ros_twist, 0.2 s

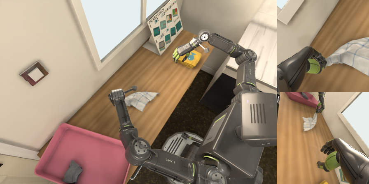R 478 -366 151, 6 7 -100, 64 77 9, 37, tips 15 21 125, 21 73 126, 4 73 126, -12 73 121, -28 75 109. L 634 114 91, -18 5 -98, -89 42 18, 0, tips 14 -46 122, 22 -53 125, 4 -52 124, -12 -48 122, -28 -50 109. Base. Camera 275 387 980, 30 -39 -87, -80 -60 -1

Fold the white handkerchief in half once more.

right_twist: {linear: {x: 0.000, y: 0.000, z: 0.000}, angular: {x: 0.00, y: 0.00, z: 0.00}}
right_gripper: {position: 0.037}
right_thumb: {thumb_x: 0.000, thumb_y: 0.000, thumb_z: 0.000}
right_index: {index_x: 0.000, index_y: 0.000, index_z: 0.000}
right_middle: {middle_x: 0.000, middle_y: 0.000, middle_z: 0.000}
right_ring: {ring_x: 0.000, ring_y: 0.000, ring_z: 0.000}
right_little: {little_x: 0.000, little_y: 0.000, little_z: 0.000}
left_twist: {linear: {x: 0.070, y: 0.069, z: -0.113}, angular: {x: 0.09, y: 0.15, z: 0.00}}
left_gripper: {position: 0.000}
left_thumb: {thumb_x: 0.001, thumb_y: -0.024, thumb_z: -0.016}
left_index: {index_x: -0.001, index_y: 0.017, index_z: -0.006}
left_middle: {middle_x: -0.001, middle_y: 0.011, middle_z: -0.005}
left_ring: {ring_x: 0.000, ring_y: 0.000, ring_z: 0.000}
left_little: {little_x: 0.000, little_y: 0.000, little_z: 0.000}
cmd_vel: {linear: {x: 0.000, y: 0.000}, angular: {z: 0.00}}
